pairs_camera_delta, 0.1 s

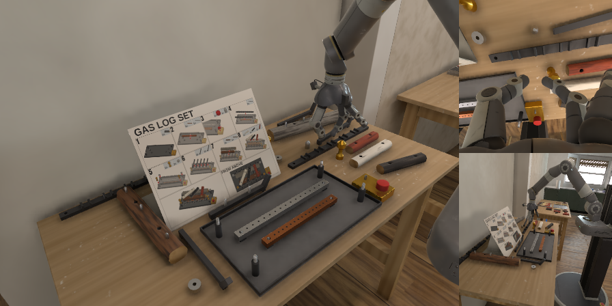R 333 -71 1067, 5 85 52, 91 -26 32, 24, tips 0 -25 175, 30 125 157, 0 23 178, -30 125 156. Base. Camera 644, -6 -84 -54

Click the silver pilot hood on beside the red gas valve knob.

position x=-26 y=-9 z=+54 rotation rx=+0.3 ry=-5.6 rz=-3.3 grip=+4 thumb thumb_x=+0 thumb_y=-2 thumb_z=+1 middle middle_x=+0 middle_y=+2 middle_z=+1 ring ring_x=+0 ring_y=+0 ring_z=+0 | base forward=+0 left=+0 turn_left=+0.0
